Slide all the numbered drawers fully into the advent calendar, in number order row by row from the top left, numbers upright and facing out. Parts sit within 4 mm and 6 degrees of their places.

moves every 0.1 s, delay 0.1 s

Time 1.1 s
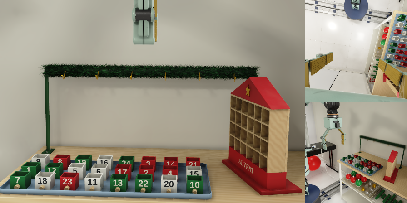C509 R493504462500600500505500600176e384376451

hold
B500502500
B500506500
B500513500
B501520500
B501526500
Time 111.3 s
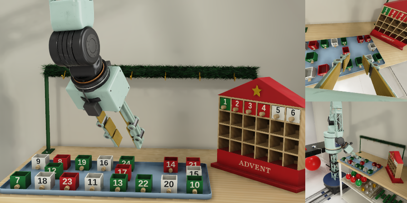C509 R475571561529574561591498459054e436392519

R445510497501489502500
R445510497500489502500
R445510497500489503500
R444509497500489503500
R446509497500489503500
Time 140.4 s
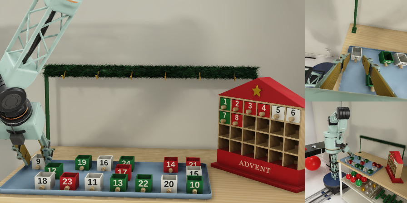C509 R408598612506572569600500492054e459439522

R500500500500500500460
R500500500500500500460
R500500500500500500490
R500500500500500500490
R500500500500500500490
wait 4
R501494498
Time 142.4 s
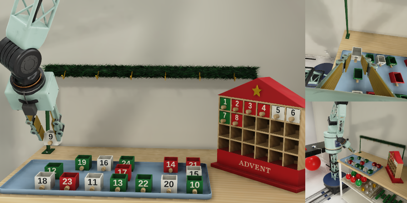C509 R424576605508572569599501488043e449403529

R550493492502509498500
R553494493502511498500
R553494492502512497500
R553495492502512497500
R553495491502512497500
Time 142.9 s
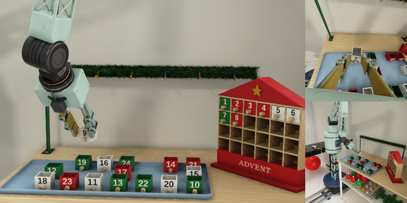C509 R451572601520570568596501471043e449396535

R554495492502512497500
R554494492501512497500
R554494492501513497500
R553494491501513497500
R553495491501512497500
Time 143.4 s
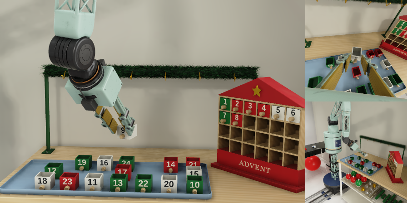C509 R480569596535568565588500453043e450394541

R553495492501512497500
R553495492501512497500
R553494492501513497500
R554494491501513498500
R553495491501512498500
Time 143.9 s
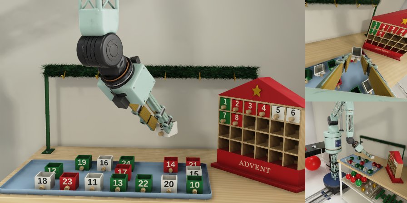C509 R509566591548566558577501436043e453394547

R553495492501512497500
R553495493501512497500
R553496494500511497500
R553496496500510498500
R550497499500508498500
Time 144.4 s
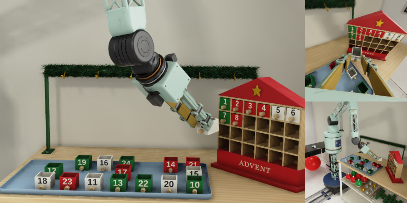C509 R537563587558563551565502424043e457396554

R544499502
R536500507499503498500
R528502510
R518502509
R510502507
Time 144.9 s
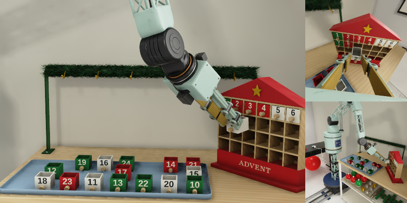C509 R555563590560563549562501422043e461400561

R504501504
R501501501
hold
hold
R503500502
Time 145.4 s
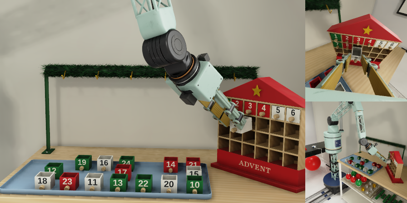C509 R556564591561563548562500421043e462401562

R505500504
R506501505500501500500
R505500505
R505500504499500501500
R505500504498500502500
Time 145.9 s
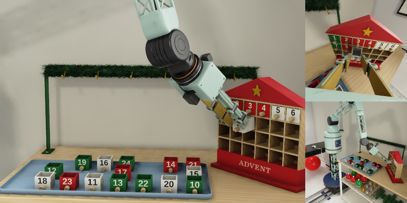C509 R559564593561563548561500421043e462402564

R506498505497500503500
R508496507496500504500
R511496508496500505500
R512497509496501504500
R510498508497501503500
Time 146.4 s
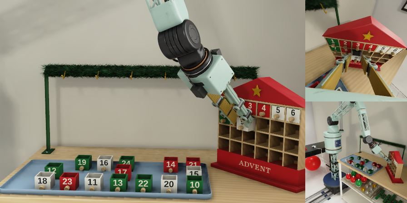C509 R564562597556570544562500421043e462399571

R507499506
R504499503
hold
hold
hold
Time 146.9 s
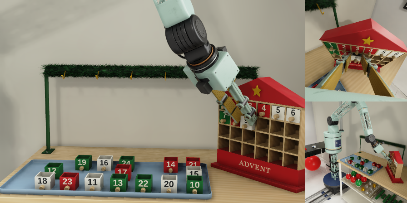C509 R566562598556571543561500421043e463398573

R500500500500500500511
hold
hold
hold
hold
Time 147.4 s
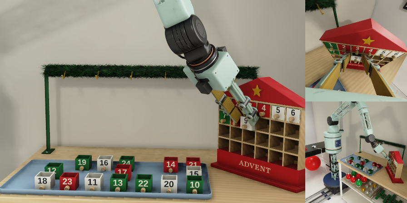C509 R566562598556571543561500421054e463398573

hold
R497501498
R493501496
R488501494
R485503494
R482511500
R482518506
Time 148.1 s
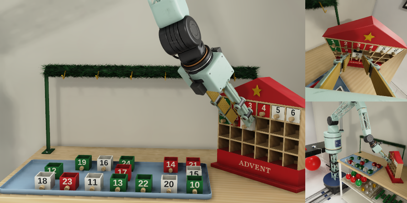C509 R560563596556571543561500421054e462398571

R485518510
R490512510
R498505509
R505501508
R508500507
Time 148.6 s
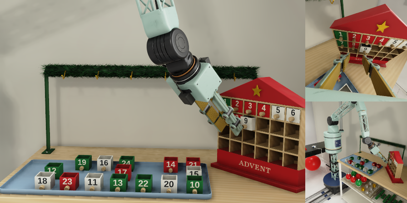C509 R556570601556571543561500421054e464401574

R507499506
R506499504
R504500502
R502500501500500500500
hold
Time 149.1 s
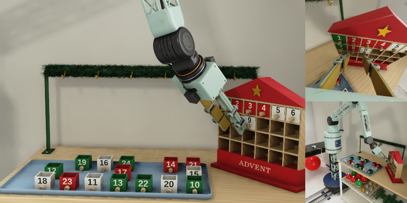C509 R559570603555571543561500421054e465401575

hold
R495499496
R489498490
R482498482500499500500
R477500475500497500500
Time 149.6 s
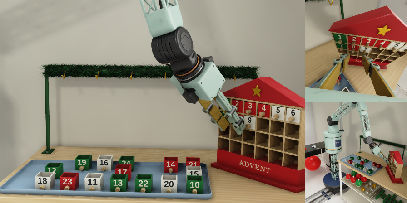C509 R556569601556571543561500421054e463399572

R476502471500492501500
R478504469500487501500
R481508467500483501500
R482510467500481501500
R483510466500480502500
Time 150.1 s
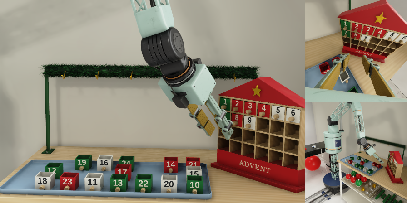C509 R544571585546572552576498435054e460403553

R483511467499481502500
R484512466499481501500
R484512466499481501500
R485513466499481501500
R485514468499482502500
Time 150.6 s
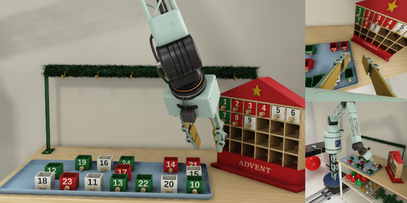C509 R534577567525573563594499465054e459415537

R486515468499483501500
R486516470499485501500
R488517476499490501500
R491518483500494501500
R495516492500497500500
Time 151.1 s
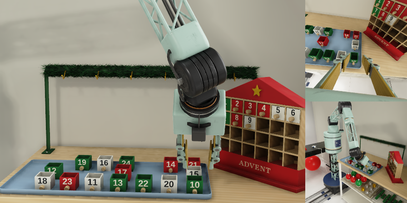C509 R527585551506574567600500490054e459429527

R498512498
R499506501
hold
hold
hold
